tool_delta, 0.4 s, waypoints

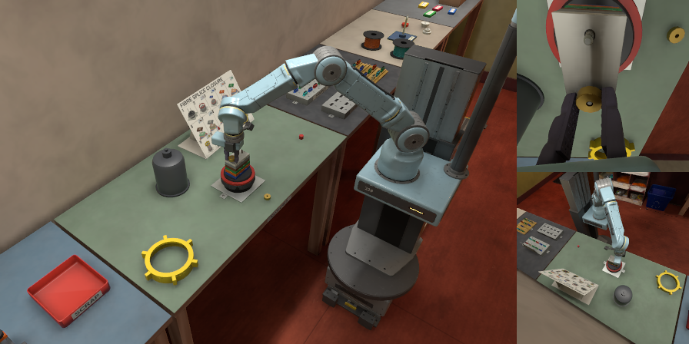R -79 892 1094, 1 100 0, 93 -1 -36, 24. Camera 1040, 0 66 75, 100 0 0

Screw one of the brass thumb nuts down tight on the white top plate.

R494498500500500553476
